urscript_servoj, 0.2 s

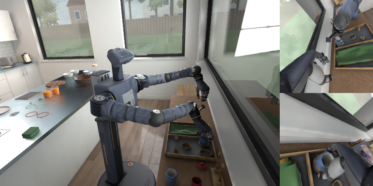R joints 80 -12 -93 58 45 -89 99, 606 113 59, 0 0 -100, 89 -45 0, 70, tips 15 4 124, 24 89 125, 6 89 125, -10 41 66, -22 39 59. L joints 64 71 -44 98 98 -77 -22, 522 359 224, 0 0 -100, -70 71 0, 40, tips 15 -20 125, 24 -74 126, 6 -75 126, -10 -41 66, -21 -39 59. Torso joints 648. Base. Camera 739 -858 768, -49 79 -37, 86 50 -7
servoj([1.3936, -0.2057, -1.6293, 1.0111, 0.7920, -1.5529, 1.7356]) # right
rq_move(69) # right
set_thumb([0.015, 0.004, 0.124]) # right
set_index([0.024, 0.089, 0.125]) # right
set_middle([0.006, 0.089, 0.125]) # right
set_ring([-0.010, 0.041, 0.066]) # right
set_little([-0.022, 0.039, 0.059]) # right
servoj([1.1110, 1.2413, -0.7693, 1.7042, 1.7117, -1.3522, -0.3845]) # left
rq_move(149) # left
set_thumb([0.015, -0.020, 0.125]) # left
set_index([0.024, -0.074, 0.126]) # left
set_middle([0.006, -0.075, 0.126]) # left
set_ring([-0.010, -0.041, 0.066]) # left
set_little([-0.021, -0.039, 0.059]) # left
set_torso([0.648])
set_base([0.000, 0.000, 0.0000])

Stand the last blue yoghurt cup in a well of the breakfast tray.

servoj([1.4281, -0.1701, -1.5984, 1.0770, 0.8075, -1.5992, 1.7304]) # right
rq_move(59) # right
set_thumb([0.015, 0.001, 0.124]) # right
set_index([0.024, 0.093, 0.125]) # right
set_middle([0.006, 0.092, 0.125]) # right
set_ring([-0.010, 0.041, 0.065]) # right
servoj([1.1116, 1.2412, -0.7694, 1.7060, 1.7109, -1.3526, -0.3825]) # left
set_thumb([0.015, -0.019, 0.125]) # left
set_ring([-0.010, -0.041, 0.065]) # left
set_base([0.000, 0.000, 0.0004])
